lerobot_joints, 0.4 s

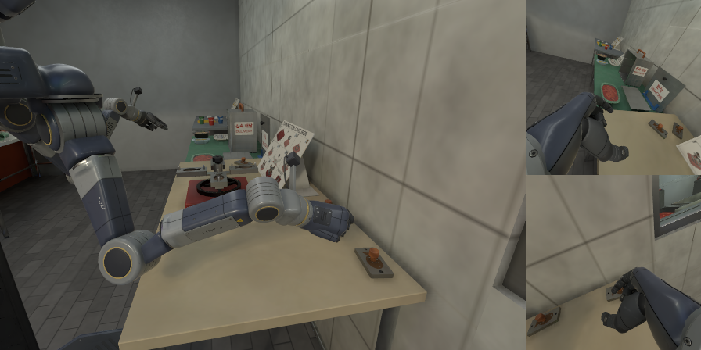R joints 90 37 -30 80 48 -56 36, 415 -680 128, 79 17 -59, 20 -98 0, 25, tips 15 19 124, 15 75 125, 6 43 75, -10 40 66, -21 39 60. L joints 10 39 -2 102 3 -78 66, 636 244 251, 66 -49 -58, -60 -80 0, 48, tips 14 -4 124, 15 -90 126, 6 -44 74, -10 -40 66, -21 -39 59. Torso joints 540. Base. Camera -161 -855 443, 79 52 -33, 56 -83 0
{"right_j1.pos": 90.3, "right_j2.pos": 36.9, "right_j3.pos": -30.0, "right_j4.pos": 79.9, "right_j5.pos": 47.9, "right_j6.pos": -56.3, "right_j7.pos": 35.9, "right_grip.pos": 26, "right_thumb_x.pos": 15.2, "right_thumb_y.pos": 19.1, "right_thumb_z.pos": 124.4, "right_index_x.pos": 15.1, "right_index_y.pos": 74.5, "right_index_z.pos": 125.2, "right_middle_x.pos": 6.1, "right_middle_y.pos": 43.5, "right_middle_z.pos": 74.7, "right_ring_x.pos": -9.9, "right_ring_y.pos": 40.0, "right_ring_z.pos": 66.5, "right_little_x.pos": -20.7, "right_little_y.pos": 39.0, "right_little_z.pos": 59.6, "left_j1.pos": 9.7, "left_j2.pos": 38.8, "left_j3.pos": -1.7, "left_j4.pos": 101.8, "left_j5.pos": 2.7, "left_j6.pos": -77.8, "left_j7.pos": 66.3, "left_grip.pos": 50, "left_thumb_x.pos": 14.5, "left_thumb_y.pos": -3.7, "left_thumb_z.pos": 124.5, "left_index_x.pos": 14.7, "left_index_y.pos": -89.8, "left_index_z.pos": 125.7, "left_middle_x.pos": 6.4, "left_middle_y.pos": -43.6, "left_middle_z.pos": 73.9, "left_ring_x.pos": -9.8, "left_ring_y.pos": -40.3, "left_ring_z.pos": 66.2, "left_little_x.pos": -21.4, "left_little_y.pos": -38.7, "left_little_z.pos": 59.4, "t1.pos": 539.8, "forward.pos": 0.0, "left.pos": 0.0, "turn_left.pos": 0.0}

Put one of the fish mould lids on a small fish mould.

{"right_j1.pos": 88.7, "right_j2.pos": 43.0, "right_j3.pos": -28.8, "right_j4.pos": 62.2, "right_j5.pos": 52.6, "right_j6.pos": -45.5, "right_j7.pos": 29.8, "right_grip.pos": 26, "right_thumb_x.pos": 15.3, "right_thumb_y.pos": 19.1, "right_thumb_z.pos": 124.4, "right_index_x.pos": 15.5, "right_index_y.pos": 73.7, "right_index_z.pos": 125.4, "right_middle_x.pos": 6.0, "right_middle_y.pos": 43.6, "right_middle_z.pos": 74.0, "right_ring_x.pos": -9.9, "right_ring_y.pos": 40.1, "right_ring_z.pos": 66.7, "right_little_x.pos": -21.1, "right_little_y.pos": 39.4, "right_little_z.pos": 59.6, "left_j1.pos": 9.7, "left_j2.pos": 38.8, "left_j3.pos": -1.7, "left_j4.pos": 101.8, "left_j5.pos": 2.7, "left_j6.pos": -77.8, "left_j7.pos": 66.3, "left_grip.pos": 50, "left_thumb_x.pos": 14.5, "left_thumb_y.pos": -3.8, "left_thumb_z.pos": 124.5, "left_index_x.pos": 15.1, "left_index_y.pos": -89.4, "left_index_z.pos": 125.6, "left_middle_x.pos": 6.2, "left_middle_y.pos": -43.7, "left_middle_z.pos": 73.5, "left_ring_x.pos": -9.8, "left_ring_y.pos": -40.3, "left_ring_z.pos": 66.3, "left_little_x.pos": -21.2, "left_little_y.pos": -38.7, "left_little_z.pos": 59.5, "t1.pos": 540.1, "forward.pos": 0.0, "left.pos": 0.1, "turn_left.pos": 0.0}
